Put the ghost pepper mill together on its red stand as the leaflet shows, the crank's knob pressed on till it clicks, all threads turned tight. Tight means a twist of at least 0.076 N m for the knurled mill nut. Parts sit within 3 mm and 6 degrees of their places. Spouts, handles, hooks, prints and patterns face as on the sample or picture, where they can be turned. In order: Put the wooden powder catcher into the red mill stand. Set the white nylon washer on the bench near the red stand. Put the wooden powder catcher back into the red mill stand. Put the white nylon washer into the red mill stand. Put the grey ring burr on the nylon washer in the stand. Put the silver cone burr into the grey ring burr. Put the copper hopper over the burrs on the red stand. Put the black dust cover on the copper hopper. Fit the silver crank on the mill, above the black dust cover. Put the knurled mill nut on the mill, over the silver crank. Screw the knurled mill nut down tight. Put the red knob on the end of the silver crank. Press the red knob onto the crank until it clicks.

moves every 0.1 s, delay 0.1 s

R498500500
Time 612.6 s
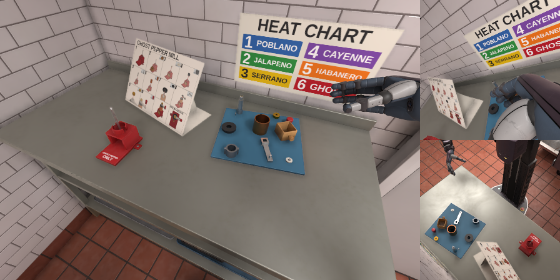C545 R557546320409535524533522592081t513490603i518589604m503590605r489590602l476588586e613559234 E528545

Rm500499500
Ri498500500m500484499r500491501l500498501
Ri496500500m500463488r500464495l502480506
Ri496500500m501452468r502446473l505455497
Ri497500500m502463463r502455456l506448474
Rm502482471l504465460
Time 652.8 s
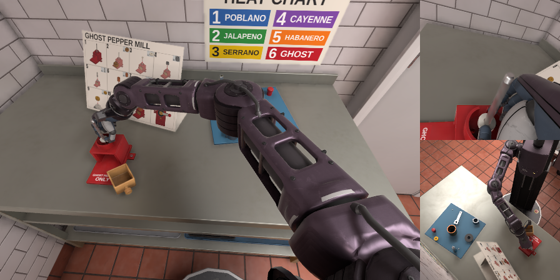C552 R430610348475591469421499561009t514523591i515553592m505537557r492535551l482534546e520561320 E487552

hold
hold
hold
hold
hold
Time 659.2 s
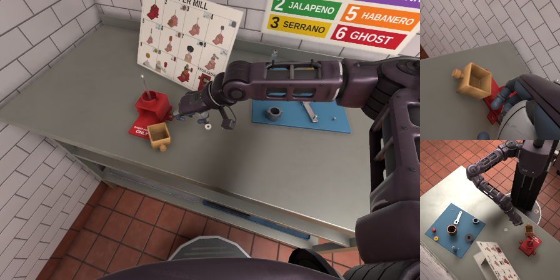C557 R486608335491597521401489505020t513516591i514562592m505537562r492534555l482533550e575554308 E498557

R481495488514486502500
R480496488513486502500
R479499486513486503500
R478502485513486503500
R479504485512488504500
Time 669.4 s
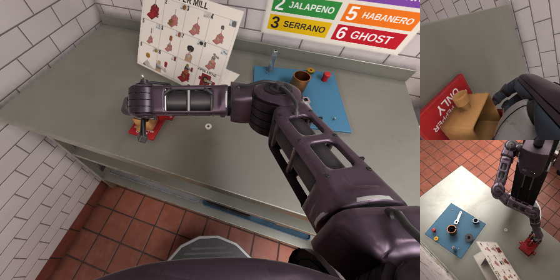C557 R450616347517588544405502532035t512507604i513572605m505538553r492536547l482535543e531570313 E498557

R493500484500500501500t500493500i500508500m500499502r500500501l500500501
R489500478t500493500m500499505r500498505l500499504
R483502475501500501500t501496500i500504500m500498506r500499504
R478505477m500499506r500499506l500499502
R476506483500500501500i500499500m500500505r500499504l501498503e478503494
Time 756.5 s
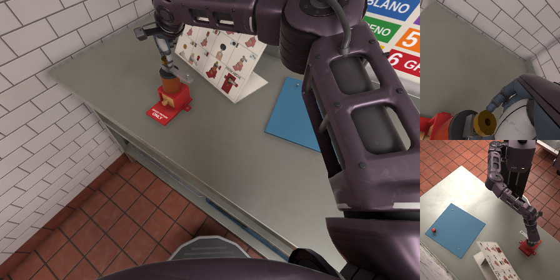C557 R470586374500600500451500587022t513515604i513563605m505537557r491535551l481533546e536534314 E498557

R516499497l501499503
R517500492l500500501
R512500484i500496500r500500501l500500501
R501499479
R490499479i501495500
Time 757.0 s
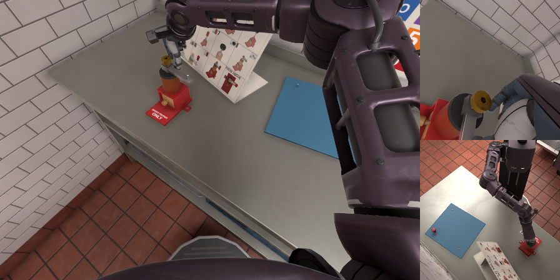C557 R477586369500600500452500588023t513515604i512565605m505537562r491534555l482533550e545531313 E498557

R481500486
R476500495
R480501507i501503500e478503501
R487501515i500505500
R498500518i500505500
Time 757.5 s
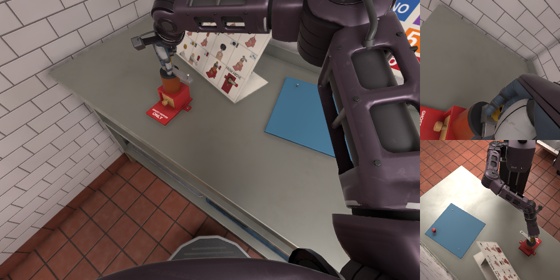C557 R470585366500600500451500587019t513515604i513558605m505537562r491534555l482533550e540531314 E498557

R508500516i499505501
R516500511
R520500503
R517500492
R512500484i500497500
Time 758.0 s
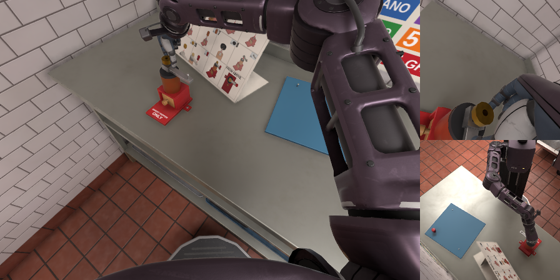C557 R474586373500600500451500587024t513515604i513567606m505537562r491534555l482533550e540534314 E498557

R501499479
R491499479i501495499
R480499486i502496499e488494499
R474500495i501500500
R478501507
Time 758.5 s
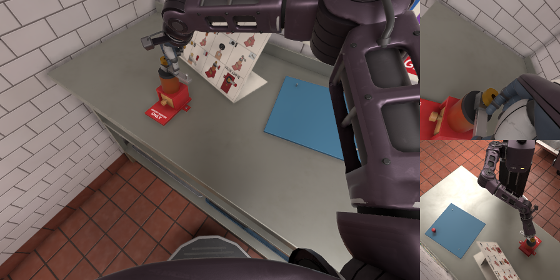C557 R472585365500600500452500588019t513515604i513558604m505537562r491534555l482533550e541530314 E498557

R487501515i500505501
R499500518i500504500
R509500516i500504500
R516500510i499503500
R519500502i499500500
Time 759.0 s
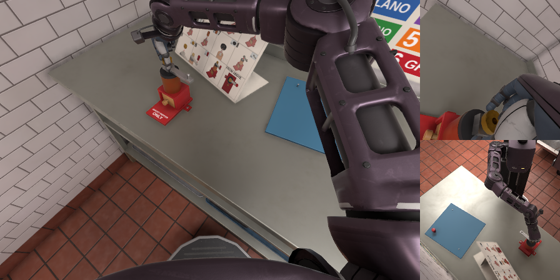C557 R470586372500600500451501587023t513515604i513565605m505537562r491534555l482533550e538534314 E498557

R517499492
R512499484i500497500
R501499480i500495500e510489497
R490500480i501494500
R480500486
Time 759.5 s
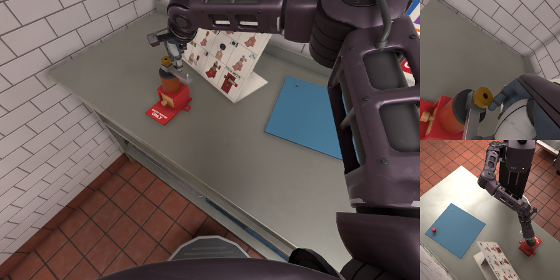C557 R477586368500600500452500588023t513515604i511566605m505537562r491534555l482533550e545531313 E498557

R475500495
R479501507
R487501516i500505501
R497500521i500505501
R504500521i500505501
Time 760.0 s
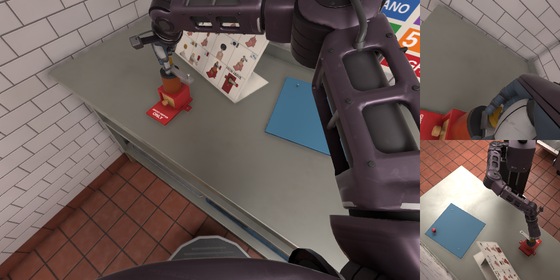C557 R469586368500600500451500587020t513515604i513560605m505537562r491534555l482533550e538533314 E498557

R505500514i499504500
Ri500501500
Ri500499499
hold
hold
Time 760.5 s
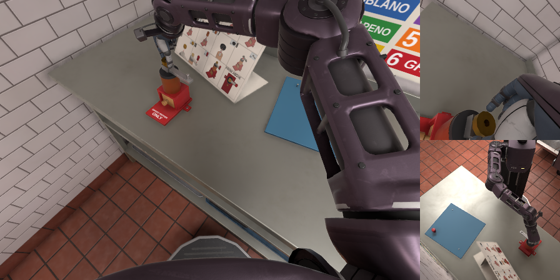C557 R470586374500600500451500587022t513515604i513564606m505537562r491534555l482533550e536535314 E498557

R504499493
R509499488
R514499494
R516499504i500496500
R504499512500499500500i500492500
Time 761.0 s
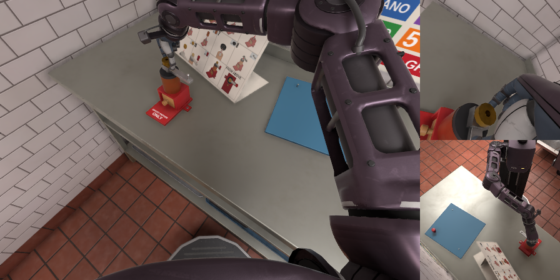C557 R473586372500600500451500587025t513515604i513569605m505537562r491534555l482533550e541534314 E498557

R487499514
R473500509i500499500
R469500500
R478500490
R492500485t503509500
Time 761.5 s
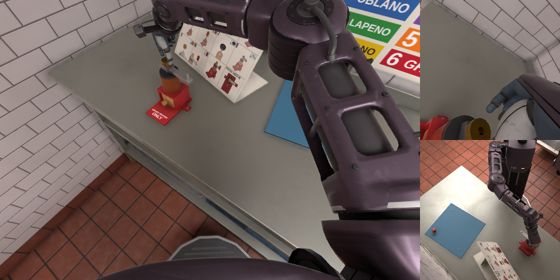C557 R467586377500600500451501587029t510507604i513562605m505537562r491534555l482533550e531538314 E498557

R512500486t501506500
R526499489t500502500
R528499497
R522499506
R505500512t500499500i500492500
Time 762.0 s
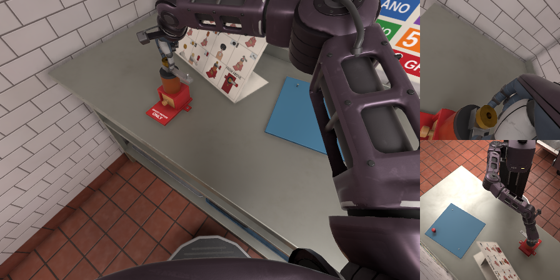C557 R473586372500600501451499587024t513516604i513570606m505537562r491534555l482533550e541535314 E498557

R487499514
R473500509i500499500
R469500500
R479500490i500501500e488505499
R490500484t507509500e505503501
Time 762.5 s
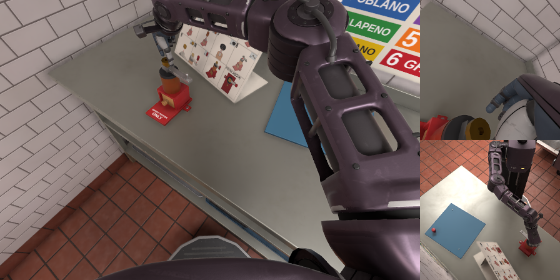C557 R467586377501600500451500587029t507507604i513562605m505537562r491534555l482533550e531539315 E498557

R509500485t507510500e523497502
R525499488t502503500
R529499497t499500500
R522499507
R508500515i499492499
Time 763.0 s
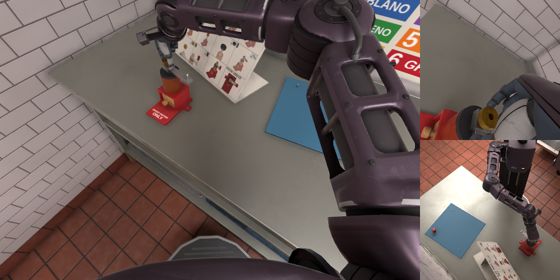C557 R472586371500600501450499587024t514516604i514571606m505537562r491534555l482533550e542538315 E498557

R490499515i499492499
R474500508i500498500
R468500500
R478499490i500501500
R489500483t510508501
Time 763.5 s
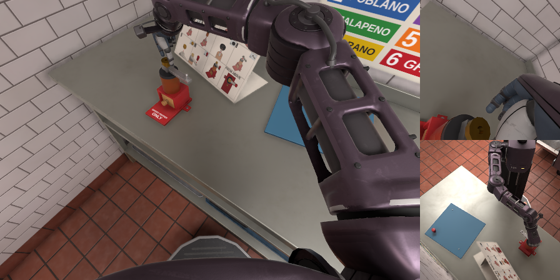C557 R467586377501600500451500587029t502508603i513563605m505537562r491534555l482533550e531541315 E498557

R506499482t515510501e522492501
R523499488t506505500e532491501
R529499498t500501500e529495500
R523500507t498499500
R510500515i499493500
